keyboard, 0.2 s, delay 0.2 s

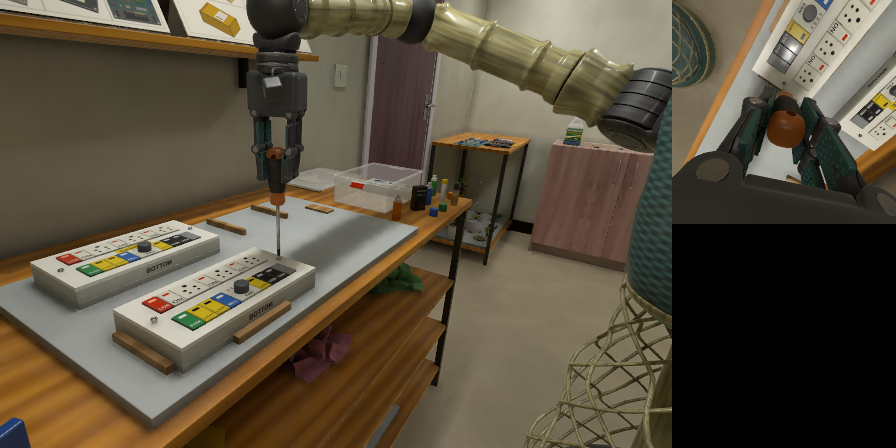R -87 140 646, 1 100 0, -97 1 25, 28. Base. Camera 1138, 2 34 94, 100 -5 0

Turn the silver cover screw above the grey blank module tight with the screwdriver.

> q1 x9
